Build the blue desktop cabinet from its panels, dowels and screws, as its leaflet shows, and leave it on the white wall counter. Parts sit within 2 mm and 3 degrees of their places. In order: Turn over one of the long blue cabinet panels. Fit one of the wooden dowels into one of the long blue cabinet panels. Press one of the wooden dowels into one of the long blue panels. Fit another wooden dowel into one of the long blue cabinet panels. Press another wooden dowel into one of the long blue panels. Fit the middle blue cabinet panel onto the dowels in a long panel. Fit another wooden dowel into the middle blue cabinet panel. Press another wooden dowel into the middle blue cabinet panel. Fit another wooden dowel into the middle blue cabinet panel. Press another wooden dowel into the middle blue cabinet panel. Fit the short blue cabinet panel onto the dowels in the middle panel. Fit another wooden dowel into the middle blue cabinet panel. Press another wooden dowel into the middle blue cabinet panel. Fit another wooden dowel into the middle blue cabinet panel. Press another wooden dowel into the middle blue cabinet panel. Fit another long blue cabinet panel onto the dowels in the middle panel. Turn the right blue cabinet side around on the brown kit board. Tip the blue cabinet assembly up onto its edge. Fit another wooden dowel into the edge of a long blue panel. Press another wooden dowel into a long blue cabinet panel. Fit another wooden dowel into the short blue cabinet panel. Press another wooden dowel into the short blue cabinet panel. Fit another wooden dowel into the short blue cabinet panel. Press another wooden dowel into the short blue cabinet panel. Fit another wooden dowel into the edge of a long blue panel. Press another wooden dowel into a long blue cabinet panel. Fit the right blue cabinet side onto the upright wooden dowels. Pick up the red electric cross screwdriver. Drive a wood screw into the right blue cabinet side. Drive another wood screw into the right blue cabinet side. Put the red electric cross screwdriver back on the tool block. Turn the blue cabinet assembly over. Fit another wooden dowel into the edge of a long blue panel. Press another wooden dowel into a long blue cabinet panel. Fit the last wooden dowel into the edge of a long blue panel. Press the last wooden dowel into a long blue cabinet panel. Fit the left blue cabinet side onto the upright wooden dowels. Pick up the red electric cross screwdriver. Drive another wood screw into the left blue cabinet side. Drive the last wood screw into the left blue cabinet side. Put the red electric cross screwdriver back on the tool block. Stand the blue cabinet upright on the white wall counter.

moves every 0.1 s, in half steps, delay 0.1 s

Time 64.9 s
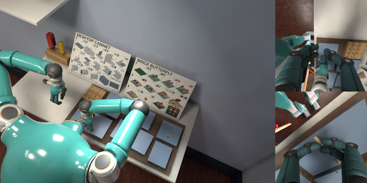C554 R465812404501600500443500582000t500491629i512507631m488504630e534729390 L427767419497600495541506591013t500516646i512486646m488486647e355712437

R500480500
R499478502
R499476502
R500478500
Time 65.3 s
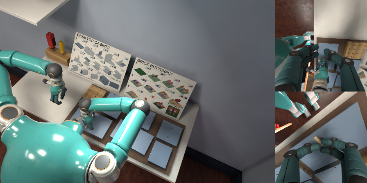C554 R465807404501600500443500582000t500491629i512507631m488504630e535726390 L427767419497600495541506591013t500516646i512486646m488486647e355712437

hold
hold
R500500500
hold
L502498501500498500500
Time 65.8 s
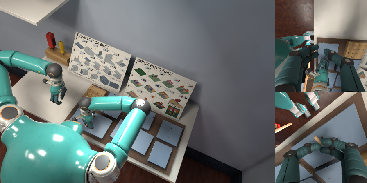C554 R465805404501600500443500582000t500491629i512507631m488504630e535724390 L427767419497600495541506591013t500516646i512486646m488486647e355712437

L506494506500484500500
L511490512502470501500
L517484518502454501500
L522478524502440501500
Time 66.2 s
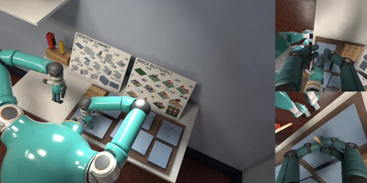C554 R465805404501600500443500582000t500491629i512507631m488504630e535724390 L429765421498600495526505596013t500516646i512486646m488486647e356711437

L523476526502434501500
L523476526502434501500
L524478524502434501500
L526476525503434499500
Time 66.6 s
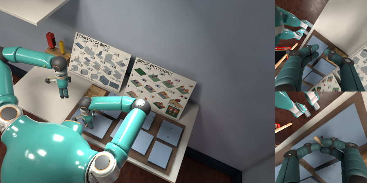C554 R465805404501600500443500582000t500491629i512507631m488504630e535724390 L435760427499600496471504596013t500516646i512486646m488486647e361708439

L525476527503434499500
L523476526502436501500
L524478524502436501500e523476501
L524478524504434501500
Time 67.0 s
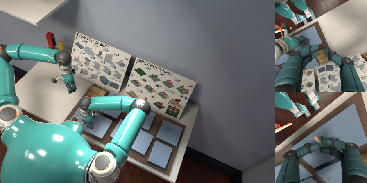C554 R465805404501600500443500582000t500491629i512507631m488504630e535724390 L441754433501600497430502571013t500516646i512486646m488486647e366704439

L524476524504434501500
L524478524502436501500
L521480521502446501500
L518486516502458501500e515464492
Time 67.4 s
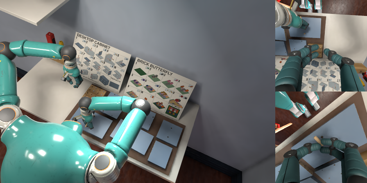C554 R465805404501600500443500582000t500491629i512507631m488504630e535724390 L445750437500600499407500536013t500516646i512486646m488486647e370701440

L514490509502470501500e510430476
L509492505500480500500e504418466
L503494505501488498500e500444473
hold
